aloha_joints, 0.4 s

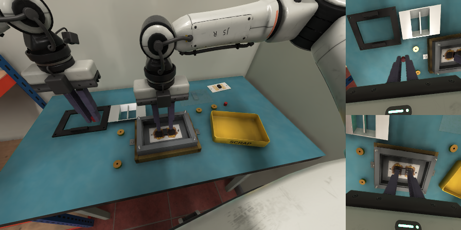R joints 110 31 -102 109 -74 84 -95, 406 -99 68, 0 0 -100, -18 -98 0, 28. L joints 117 24 -109 88 -65 85 48, 483 104 108, 0 0 -100, -18 -98 0, 13. Torso joints 238. Base. Camera 145 -28 407, 64 -24 -73, -36 -93 0
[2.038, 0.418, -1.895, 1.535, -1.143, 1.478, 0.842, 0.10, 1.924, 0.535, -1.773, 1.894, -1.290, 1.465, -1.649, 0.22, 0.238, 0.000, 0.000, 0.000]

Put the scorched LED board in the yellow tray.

[2.038, 0.418, -1.895, 1.536, -1.143, 1.478, 0.842, 0.00, 1.884, 0.531, -1.815, 1.910, -1.343, 1.412, -1.635, 0.22, 0.238, 0.000, 0.000, 0.000]
